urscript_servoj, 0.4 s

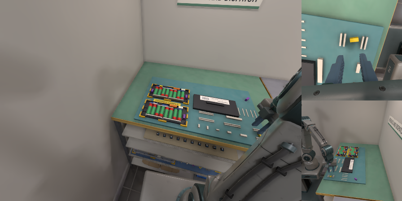R joints -2 6 -42 116 6 61 38, 366 -227 59, -1 4 -100, -99 -16 1, 28. Torso joints 302. Base. Camera 3 164 516, 69 13 -72, 18 -98 0
servoj([-0.0396, 0.1038, -0.7330, 2.0286, 0.1017, 1.0695, 0.6647])
rq_move(189)
set_torso([0.302])
set_base([0.000, 0.000, 0.0000])

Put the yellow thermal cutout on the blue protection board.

servoj([-0.0052, 0.1434, -0.7637, 2.0161, 0.1114, 1.0274, 0.5787])
set_base([0.000, 0.000, 0.0001])
